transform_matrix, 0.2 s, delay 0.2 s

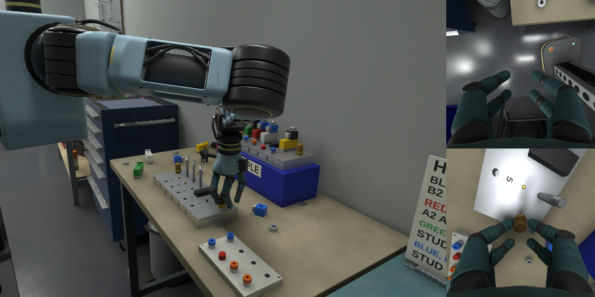R 418 -214 912, 0 0 -100, 96 27 0, 21, tips 18 -19 131, 19 19 131, -19 18 130, -19 -18 131. L 246 450 1030, 0 0 -100, -25 -97 0, 32, tips 19 24 131, 19 -24 131, -19 -24 131, -19 24 131. Base. Camera -93 -752 1288, 64 71 -30, 74 -67 2
right matrix: -0.270 0.963 -0.003 0.418 0.963 0.270 0.001 -0.214 0.002 -0.003 -1.000 0.912; gripper: 0.021; thumb: 0.018 -0.019 0.131; index: 0.019 0.019 0.131; middle: -0.019 0.018 0.130; ring: -0.019 -0.018 0.131
left matrix: 0.968 -0.252 0.000 0.246 -0.252 -0.968 0.001 0.450 0.000 -0.001 -1.000 1.030; gripper: 0.032; thumb: 0.019 0.024 0.131; index: 0.019 -0.024 0.131; middle: -0.019 -0.024 0.131; ring: -0.019 0.024 0.131
base: 0.000 0.000 0.000

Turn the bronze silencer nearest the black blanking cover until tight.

right matrix: -0.337 0.941 -0.005 0.419 0.941 0.337 0.000 -0.214 0.002 -0.005 -1.000 0.913; gripper: 0.001; thumb: 0.018 -0.014 0.129; index: 0.019 0.011 0.129; middle: -0.019 0.011 0.129; ring: -0.019 -0.011 0.129
left matrix: 0.968 -0.252 0.000 0.246 -0.252 -0.968 0.000 0.450 0.000 0.000 -1.000 1.030; index: 0.019 -0.023 0.131
